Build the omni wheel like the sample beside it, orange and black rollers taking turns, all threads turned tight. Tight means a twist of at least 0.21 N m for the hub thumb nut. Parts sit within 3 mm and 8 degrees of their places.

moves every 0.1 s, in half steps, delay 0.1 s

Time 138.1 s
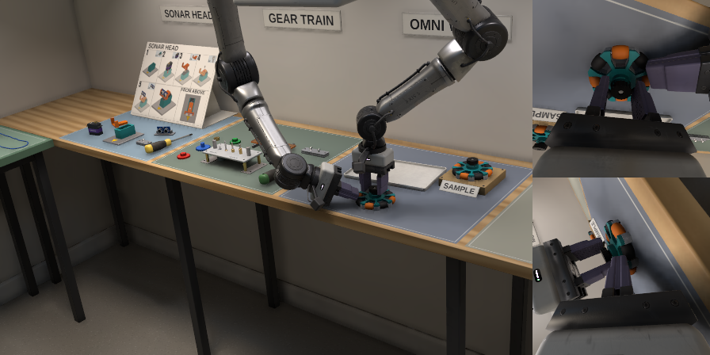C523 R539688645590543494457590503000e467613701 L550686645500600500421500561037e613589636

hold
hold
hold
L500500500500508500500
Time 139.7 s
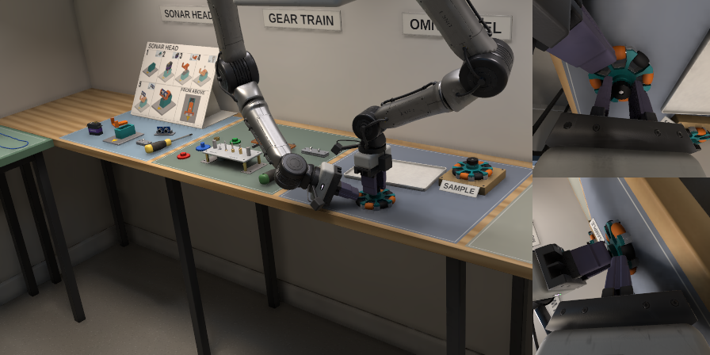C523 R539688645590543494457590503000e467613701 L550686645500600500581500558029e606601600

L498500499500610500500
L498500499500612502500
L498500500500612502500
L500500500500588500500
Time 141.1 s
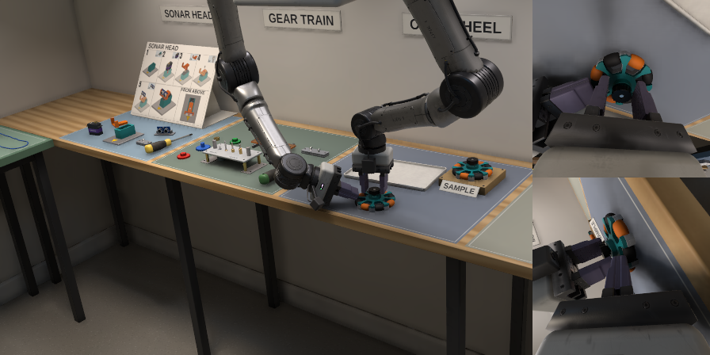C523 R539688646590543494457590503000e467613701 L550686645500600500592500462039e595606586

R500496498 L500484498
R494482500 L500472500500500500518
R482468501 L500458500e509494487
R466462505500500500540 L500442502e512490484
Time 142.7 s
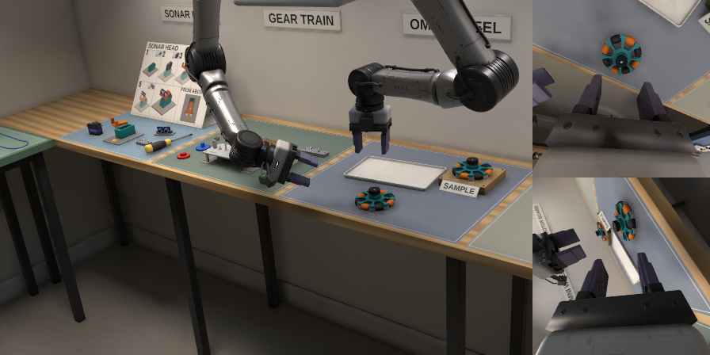C523 R512670647590544494456590503048e445606714 L550658645500600500592500462057e601601583

hold
hold
hold
hold
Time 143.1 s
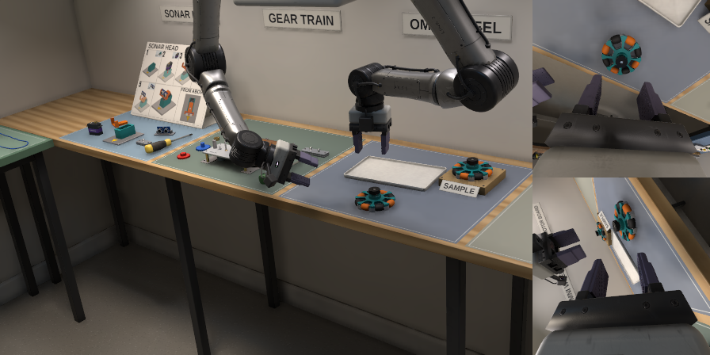C523 R512670647590544494456590503048e445606714 L550659645500600500592500462057e601601583

hold
hold
hold
hold
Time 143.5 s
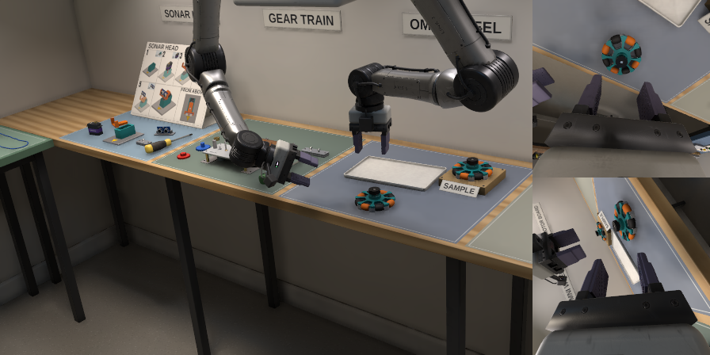C523 R512670647590544494456590503048e445606714 L550659645500600500592500462057e601601583

done
